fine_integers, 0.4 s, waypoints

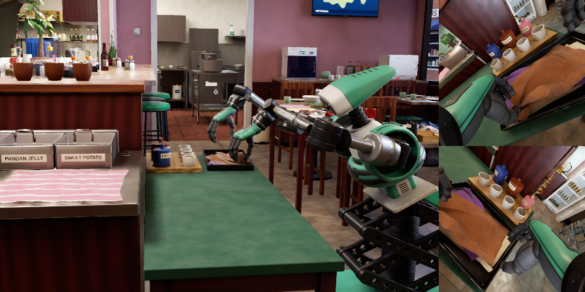R 663 -253 75, -5 7 -100, 97 24 -3, 62, tips 15 8 125, 21 85 125, 4 85 125, -12 86 121, -28 87 109. L 627 -34 41, 6 -3 -100, -100 -4 -6, 27, tips 15 -26 124, 21 -68 125, 4 -68 125, -12 -68 122, -28 -70 109. Base. Camera 963 1824 432, -13 -97 -18, -99 13 2
66293,-25306,7486,-18848,-24131,-324,6189,1490,838,12457,2087,8524,12543,405,8532,12496,-1240,8574,12147,-2750,8740,10909,62670,-3386,4118,-22490,21622,-1057,2744,1528,-2577,12397,2125,-6818,12516,395,-6823,12527,-1215,-6796,12171,-2760,-7013,10884,0,0,0

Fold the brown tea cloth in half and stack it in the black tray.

66318,-25309,7478,-18848,-24131,-326,6198,1499,795,12436,2085,8458,12543,407,8548,12499,-1237,8593,12148,-2752,8703,10906,62105,-3730,4749,-22606,21713,-864,2723,1534,-2538,12379,2128,-6811,12518,434,-6808,12524,-1212,-6803,12167,-2827,-6998,10955,10,1,-3
